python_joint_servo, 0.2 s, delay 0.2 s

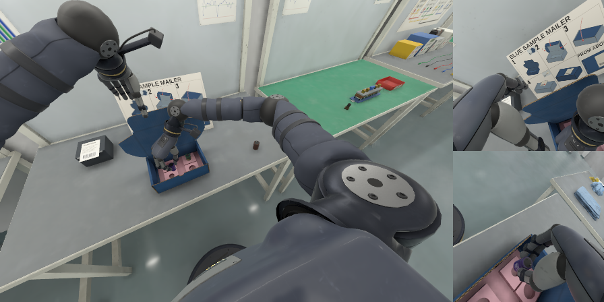R joints 74 32 -84 85 108 -64 -59, 511 -46 918, -1 1 -100, -24 97 1, 14, tips 15 31 124, 24 60 126, 7 60 126, -10 42 56, -22 42 51. L joints 95 8 -72 84 57 -98 69, 587 -45 1156, 0 0 -100, -100 0 0, 96, tips 15 12 123, 21 -106 124, 4 -106 125, -13 -107 122, -28 -104 102. Torso joints 715. Base. Camera 113 -42 1421, 52 -35 -78, -56 -83 0
right.servo_j([1.287, 0.553, -1.462, 1.484, 1.893, -1.124, -1.032])
right.gripper.move(0.014)
right.move_thumb(0.015, 0.031, 0.124)
right.move_index(0.024, 0.060, 0.126)
right.move_middle(0.007, 0.060, 0.126)
right.move_ring(-0.010, 0.042, 0.056)
right.move_little(-0.022, 0.042, 0.051)
left.servo_j([1.657, 0.135, -1.260, 1.459, 0.990, -1.703, 1.196])
left.gripper.move(0.096)
left.move_thumb(0.015, 0.012, 0.123)
left.move_index(0.021, -0.106, 0.124)
left.move_middle(0.004, -0.106, 0.125)
left.move_ring(-0.013, -0.107, 0.122)
left.move_little(-0.028, -0.104, 0.102)
torso.move(0.715)
base.move(0.000, 0.000, 0.000)

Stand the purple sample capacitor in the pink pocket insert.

right.servo_j([1.261, 0.467, -1.495, 1.359, 1.861, -1.060, -1.028])
right.gripper.move(0.000)
right.move_thumb(0.017, 0.049, 0.118)
right.move_index(0.022, 0.051, 0.122)
right.move_middle(0.006, 0.051, 0.122)
right.move_ring(-0.011, 0.043, 0.055)
left.servo_j([1.658, 0.135, -1.259, 1.459, 0.991, -1.704, 1.195])
base.move(0.000, 0.000, -0.001)
